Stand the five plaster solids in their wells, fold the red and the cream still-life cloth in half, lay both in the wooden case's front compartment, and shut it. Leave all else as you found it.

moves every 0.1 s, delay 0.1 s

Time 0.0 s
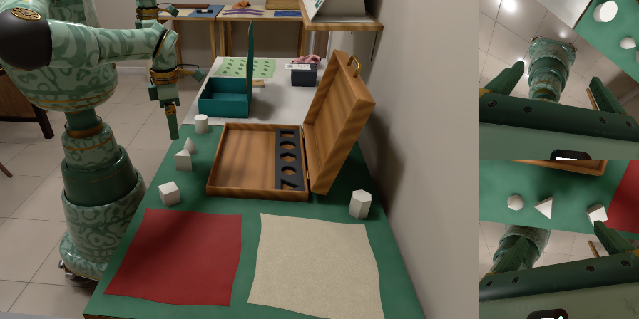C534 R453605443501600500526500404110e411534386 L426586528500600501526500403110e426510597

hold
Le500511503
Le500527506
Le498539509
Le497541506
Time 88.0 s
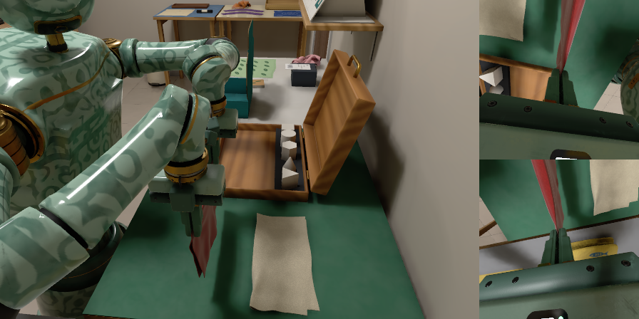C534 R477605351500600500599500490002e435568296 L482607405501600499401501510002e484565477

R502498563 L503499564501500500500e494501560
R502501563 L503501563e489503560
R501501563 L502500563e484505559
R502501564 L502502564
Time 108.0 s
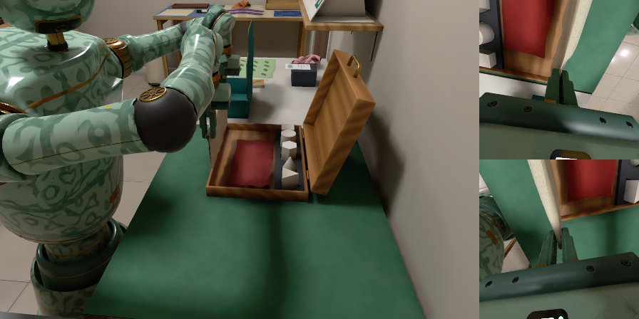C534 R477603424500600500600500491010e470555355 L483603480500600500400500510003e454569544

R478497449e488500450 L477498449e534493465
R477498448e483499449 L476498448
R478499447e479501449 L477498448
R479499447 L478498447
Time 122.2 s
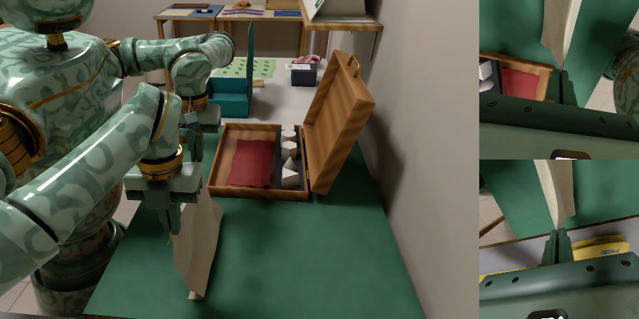C534 R466603350501600500599499490002e428565292 L472604405501600500401501511002e484563476

R477460497 L477460497
R481469497e482470500 L481469497e494479496
R487478497e476460502 L487478498e495482496
R491484497499501501500e475461504 L491485499
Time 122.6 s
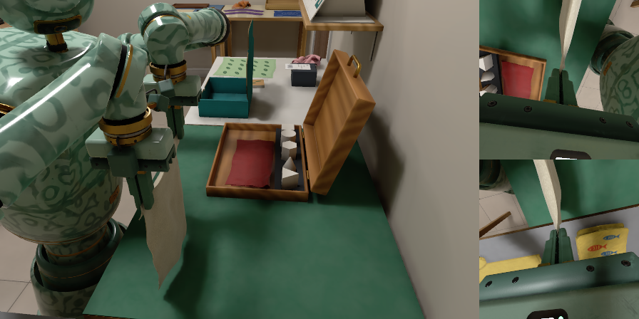C534 R458589348501600500600499490002e421554291 L463589404500600500401500511002e481549473

Re485477503
R498496500500500500500 L498498500
R500499500
hold
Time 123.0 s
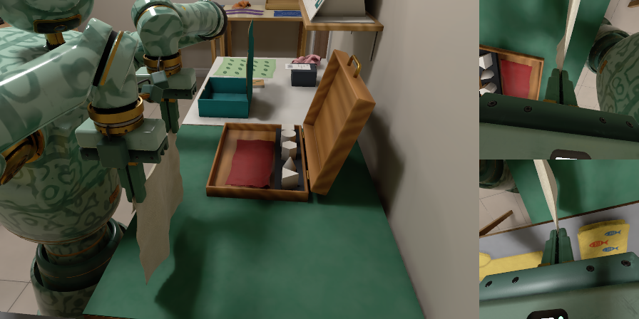C534 R456585348500600500599500490002e414544292 L462587404500600500401500511002e479545472

hold
hold
L500499500
hold
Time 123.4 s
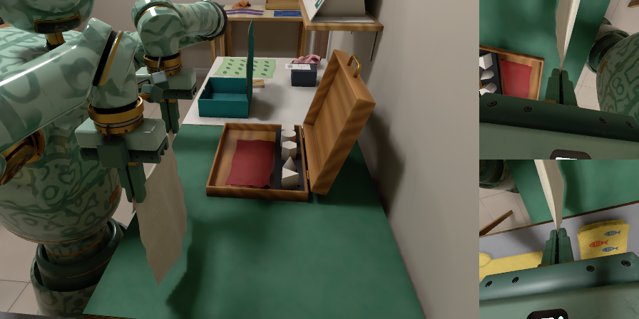C534 R456585348500600500599500490002e414544292 L462587404500600500401500511002e479545472

hold
hold
hold
hold
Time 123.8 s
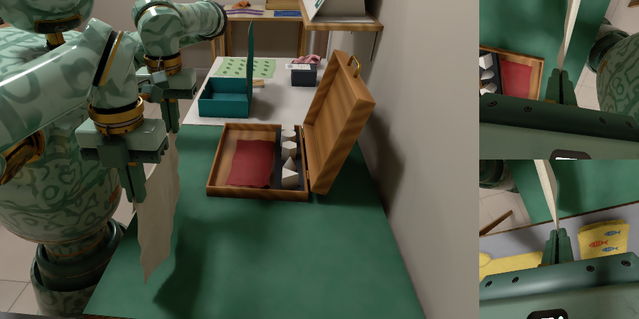C534 R456585348500600500599500490002e414544292 L462586404500600500401500511002e479545472

hold
hold
hold
hold
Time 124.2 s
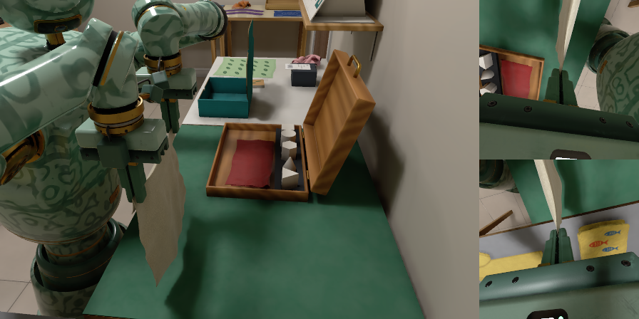C534 R456585348500600500599500490002e414544292 L462586404500600500401500511002e479545472

hold
hold
hold
hold
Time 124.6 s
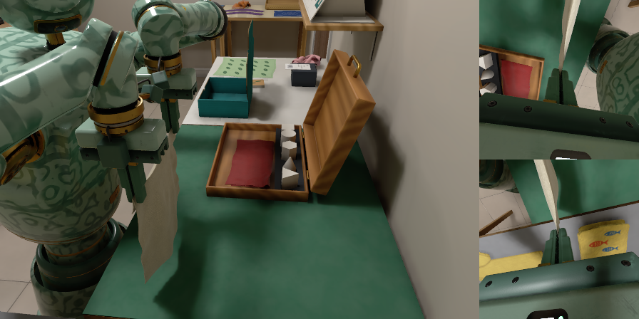C534 R456585348500600500599500490002e414544292 L462586404500600500401500511002e479545472

hold
hold
hold
hold
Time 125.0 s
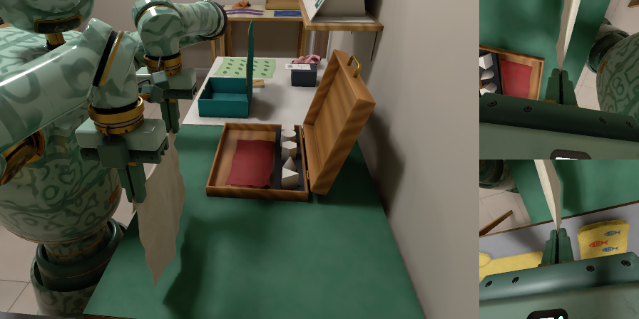C534 R456585348500600500599500490002e414544292 L462586404500600500401500511002e479545472

hold
hold
hold
hold
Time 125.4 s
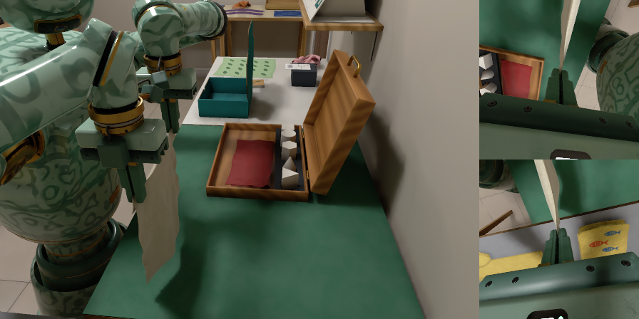C534 R456585348500600500599500490002e414544292 L462586404500600500401500511002e479545472

hold
hold
hold
hold
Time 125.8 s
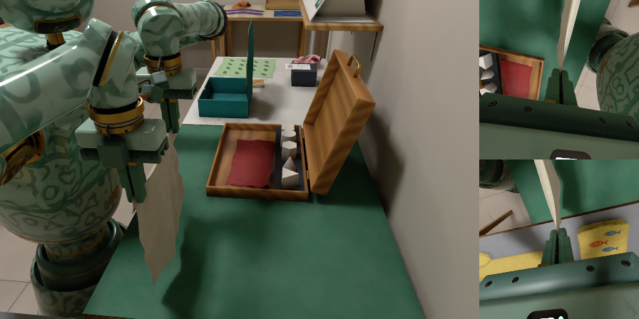C534 R456585348500600500599500490002e414544292 L462586404500600500401500511002e479545472

hold
hold
hold
hold
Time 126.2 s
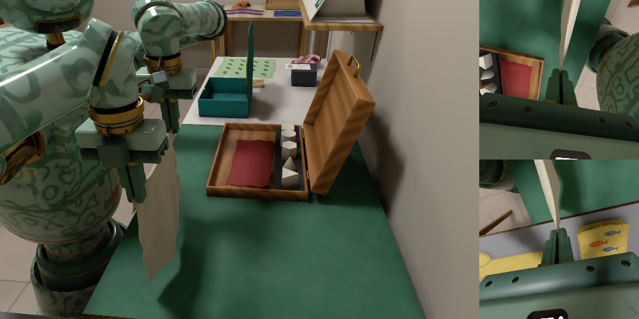C534 R456585348500600500599500490002e414544292 L462586404500600500401500511002e479545472

hold
hold
hold
hold
R505510500 L505510500
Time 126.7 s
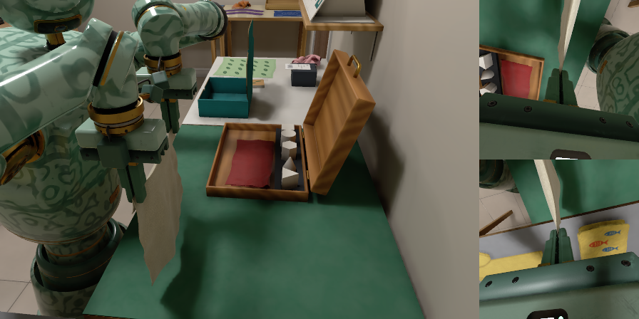C534 R456585348500600500599500490002e414544292 L462586404500600500401500511002e479545472

R511520499 L511520499
R518526498 L518526498
R521527497 L522527498
R523527498 L523527498
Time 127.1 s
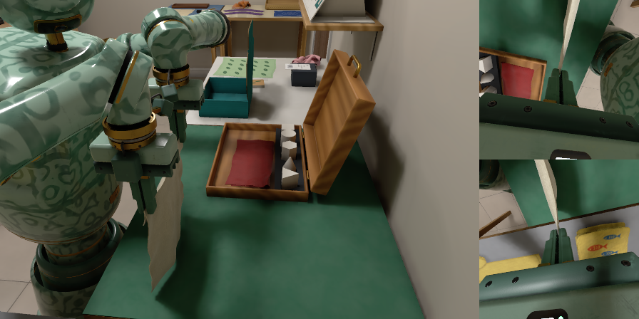C534 R461593347499600500599501489002e418547292 L466594403500600501401500511002e481551472

R524527498 L524526498e506530501
R525526497 L525526497
R526526497 L526526497
R526525498 L526525497
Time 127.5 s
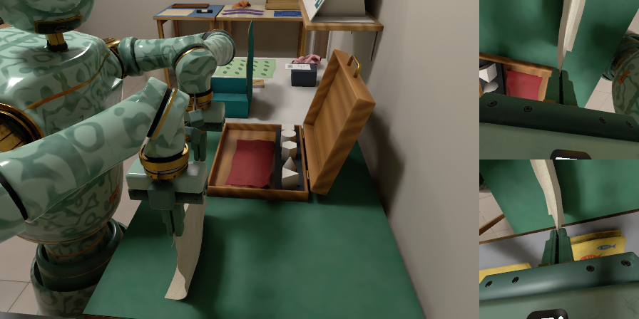C534 R471604346499600500599501489002e425552293 L477605402499600501401499511002e483563473

R526525498 L526525497
R526525497 L526525497
R526526497500499499500e516509507 L526525497
R526526497 L526525497
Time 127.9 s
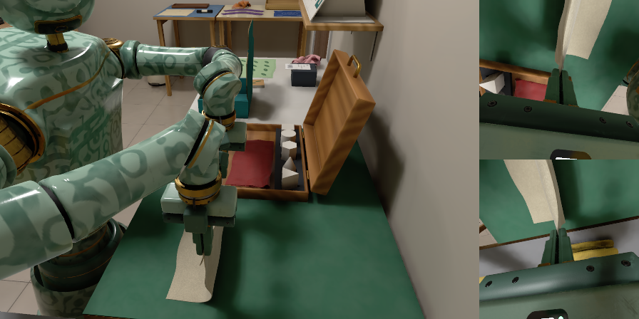C534 R482615345499600500599501489002e432557295 L488616401499600501401499511002e484573472

R526525498 L526525497
R526525498 L526525496
R526525498 L526525496
R525524497 L526523497
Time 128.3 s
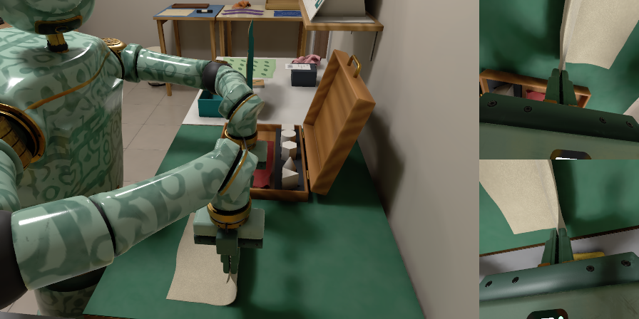C534 R494626344499600500599501490002e439562299 L499627400499600501401499511002e483582469

R524522497 L524521497499499499500e494519490
R522519498 L522519497e494516489
R520517499 L520517497
R518515499 L518515498
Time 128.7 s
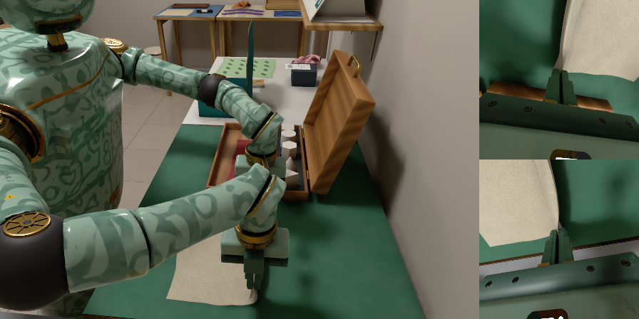C534 R504636343499600500599501490002e446567304 L510637399499600501401499510002e480589464

R516512499 L515513498
R509507499 L509507499
R503502499 L503501499
R500499500
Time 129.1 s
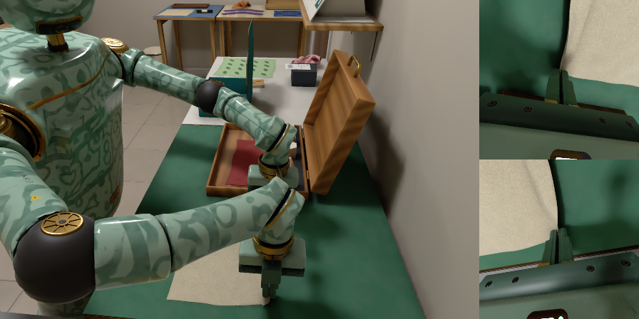C534 R510642342500600500599500489002e450571307 L516643398500600501401500510002e479591460

hold
hold
hold
R499499500500500500540 L500499500500500500540
R499499500500500500540 L500499500500500500540
